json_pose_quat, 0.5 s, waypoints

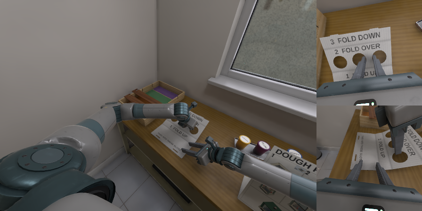R 540 132 19, 21 73 -65, 96 -27 0, 52. L 667 185 45, 50 -7 -86, -16 -99 -1, 27. Base. Camera 123 49 653, 64 44 -63, 57 -82 0
{"right": {"position": [0.540, 0.132, 0.019], "rotation": [0.253, -0.724, -0.547, -0.336], "gripper": 0.052}, "left": {"position": [0.667, 0.185, 0.045], "rotation": [0.017, 0.961, -0.078, 0.264], "gripper": 0.027}, "base": [0.000, 0.000, 0.000]}

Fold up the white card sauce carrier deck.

{"right": {"position": [0.539, 0.130, 0.005], "rotation": [0.243, -0.731, -0.549, -0.325]}, "left": {"position": [0.642, 0.189, 0.071], "rotation": [0.038, 0.884, -0.071, 0.460], "gripper": 0.017}, "base": [0.000, 0.000, 0.001]}
